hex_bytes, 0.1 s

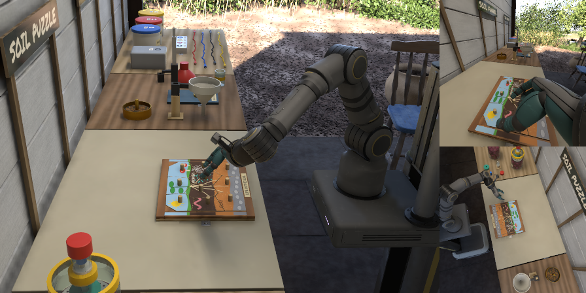R -17 623 1068, -66 75 6, 12 3 99, 31, tips 13 9 104, 13 70 106, 6 36 62. Base. Camera 1630, 1 46 89, 100 -3 0

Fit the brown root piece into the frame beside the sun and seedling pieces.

8008008008008008009B9800800800800800800800800800800800800
